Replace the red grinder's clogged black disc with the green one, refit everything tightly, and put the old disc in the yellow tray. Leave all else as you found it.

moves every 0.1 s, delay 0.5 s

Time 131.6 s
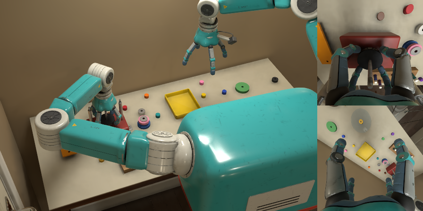C545 R536730537499600500404499472126t500427623i572500623m500572623r428500623e602659511 L448786518500600500541500591058t500535623i535500624m500464623r464500623e423724450

L500483499t500492498
L501477499
L500472499
L500470499
L500470499
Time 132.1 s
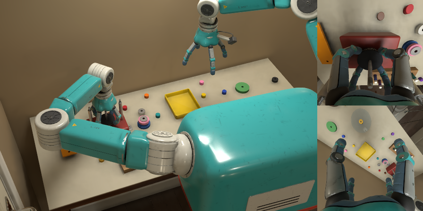C545 R536730537499600500404499472126t500427623i572500623m500572623r428500623e602659511 L448785518500600500541500591053t500533623i533500623m500466623r467500623e423723450

L501469499
L503468497500503500500
L508469494500509500500
L522480486500523500500
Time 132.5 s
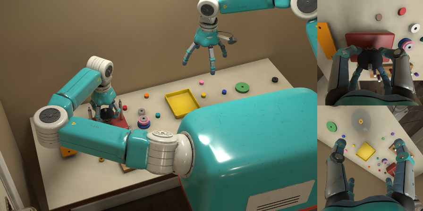C545 R536730537499600500404499472126t500427623i572500623m500572623r428500623e602659511 L448775518500600500541500591053t500533623i533500623m500466623r467500623e423719450

L536494478500538500500e500494497
L544509473500549500500
L545521473500553500500
L537530477500546499500
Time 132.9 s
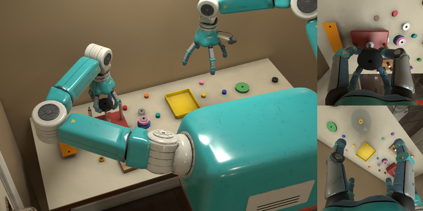C545 R536730537499600500404499472126t500427623i572500623m500572623r428500623e602659511 L449762517500600500544500590053t500533623i533500623m500466623r467500623e423714449

L527534483500535499500
L515530490500520500500
L506521496500508500500
L502513499
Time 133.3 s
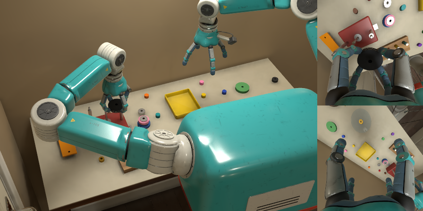C545 R536730537499600500404499472126t500427623i572500623m500572623r428500623e602660511 L464762508500600500587500549053t500533623i533500623m500466623r467500623e423715449

L501508499
L500505499
L500502499
L500500500
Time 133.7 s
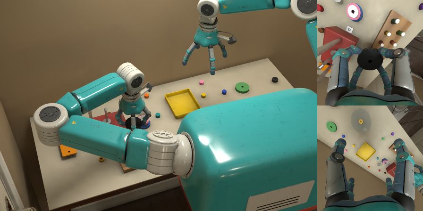C545 R536730537499600500404499472126t500427623i572500623m500572623r428500623e602660511 L474776502500600500600500507053t500533623i533500623m500466623r467500623e423722451

hold
hold
hold
B500500497
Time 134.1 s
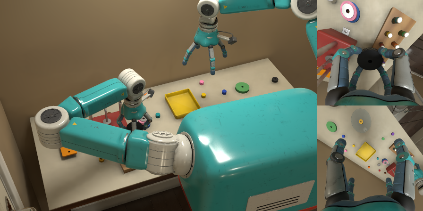C545 R536730537499600500404499472126t500427623i572500623m500572623r428500623e602660511 L475780502500600500600500506053t500533623i533500623m500466623r467500623e423723451

B500500489
B500500476
B500499463
R502498499 B500498453
L501499501 B500497445
